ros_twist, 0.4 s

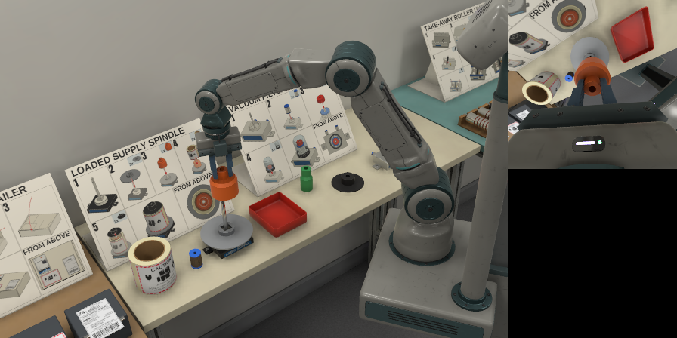R 579 63 242, 0 1 -100, -83 -56 0, 29. Base. Camera -48 1205 1133, 35 -75 -56, -92 -37 -8

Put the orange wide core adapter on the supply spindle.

twist: {linear: {x: 0.020, y: 0.007, z: -0.029}, angular: {x: 0.00, y: 0.00, z: 0.00}}
gripper: {position: 0.014}
cmd_vel: {linear: {x: 0.000, y: 0.000}, angular: {z: 0.000}}
